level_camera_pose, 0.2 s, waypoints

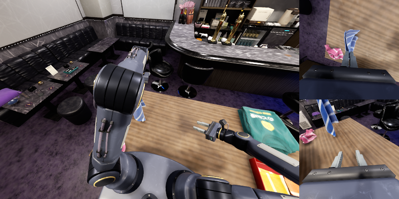R 314 617 295, -62 50 61, 70 0 71, 41. L -76 442 458, -13 99 -3, 99 13 -6, 3. Base. Camera 823, 0 76 65, 100 0 0
R579654324438550561570500571041 L481611365487599497599513494003 B500500500

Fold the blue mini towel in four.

L489605362491600498599508490001
